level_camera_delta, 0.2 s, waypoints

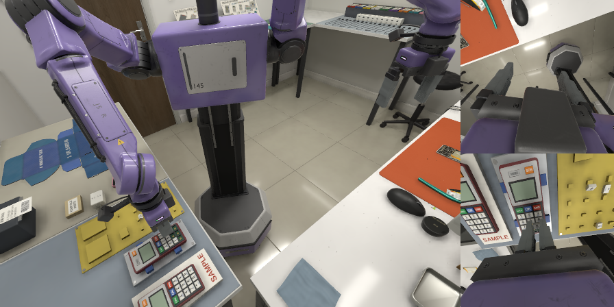R -207 500 279, 0 100 0, -59 0 81, 14. L 426 302 507, 0 100 0, -99 0 -11, 94. Base. Camera 559, -5 67 74, 100 7 0

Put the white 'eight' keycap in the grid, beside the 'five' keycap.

R515510495500501500496 L500500500 B500500500
